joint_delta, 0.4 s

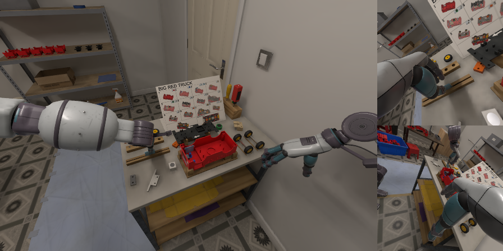R joints 52 81 -40 116 107 -59 -50, 533 -361 160, 0 0 -100, 29 96 0, 119, tips 21 -14 152, 30 130 154, 6 130 154. L joints 115 46 -120 115 37 -74 112, 698 210 82, 6 3 -100, -91 -42 -7, 18, tips 21 -39 153, 33 -77 155, 9 -77 155. Torso joints 489. Base. Camera 194 2 663, 76 2 -66, 2 -100 0

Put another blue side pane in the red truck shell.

R501500501500500499500500t500500500i500500500m500500500 L490494494491488507509499t500500500i500501500m500500500 B500500500
